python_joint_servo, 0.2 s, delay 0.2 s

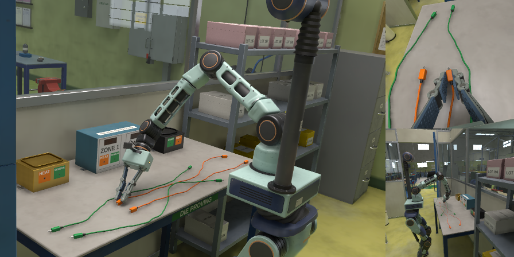R joints 10 58 33 104 29 31 58, 441 312 847, -18 65 -74, 96 27 0, 13. Torso joints 383. Base. Camera -567 1318 1515, 56 -78 -27, -79 -61 11
arm.servo_j([0.178, 1.006, 0.581, 1.814, 0.510, 0.544, 1.019])
arm.gripper.move(0.013)
torso.move(0.383)
base.move(0.000, 0.000, 0.000)

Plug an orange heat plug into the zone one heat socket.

arm.servo_j([0.225, 0.928, 0.615, 1.885, 0.575, 0.496, 1.053])
arm.gripper.move(0.000)
